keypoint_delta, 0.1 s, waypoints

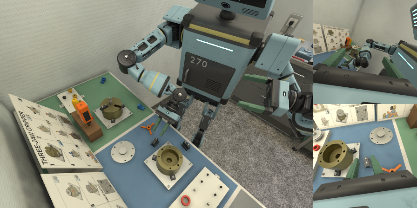R 46 680 444, -46 64 -61, -79 0 61, 34. L 319 353 407, -92 7 39, 37 -23 90, 110. Base. Camera 771, 4 73 68, 100 -5 0

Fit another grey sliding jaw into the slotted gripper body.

R504510499501499498500500498 L500499501500500499501501499 B500500500
